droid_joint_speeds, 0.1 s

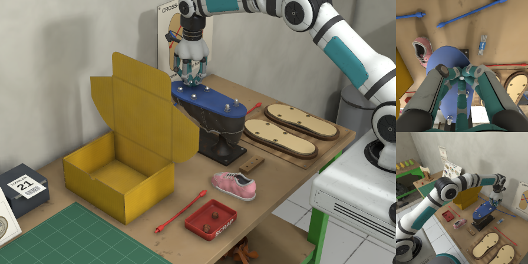R joints 5 53 57 0 69 141, 758 -61 1007, 0 0 -100, -83 -56 0, 10, tips 0 -13 146, 12 -4 146, 8 10 147, -8 11 147, -13 -4 147. Torso joints 722. Base. Camera -311 1224 1906, 53 -65 -55, -77 -64 3

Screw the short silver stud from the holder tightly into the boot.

[0.00, 0.00, 0.00, 0.00, 0.01, 0.00, 1.00, 0.000, -0.009, 0.009, 0.019, -0.006, 0.019, 0.003, 0.026, 0.010, -0.008, 0.015, 0.012, -0.012, -0.007, 0.011, 0.000, 0.000, 0.000, 0.00]
